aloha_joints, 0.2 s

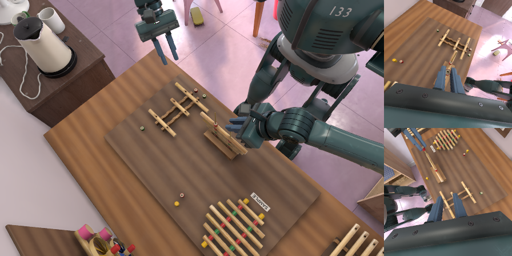R joints 123 73 -111 113 -58 67 -36, 428 -236 1114, 18 55 -82, 95 -31 0, 25. L joints 89 46 -88 117 -86 47 -7, 435 23 1047, 18 -68 -71, -97 -25 0, 12. Torso joints 421. Base. Camera 679 217 1721, -21 -36 -91, -72 68 -10
[1.546, 0.810, -1.542, 2.038, -1.498, 0.817, -0.122, 0.11, 2.139, 1.277, -1.935, 1.968, -1.005, 1.167, -0.634, 0.22, 0.421, 0.000, 0.000, 0.000]

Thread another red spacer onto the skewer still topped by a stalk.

[1.540, 0.810, -1.585, 2.036, -1.518, 0.777, -0.127, 0.00, 2.142, 1.276, -1.933, 1.966, -1.002, 1.170, -0.633, 0.22, 0.419, 0.000, 0.000, 0.000]
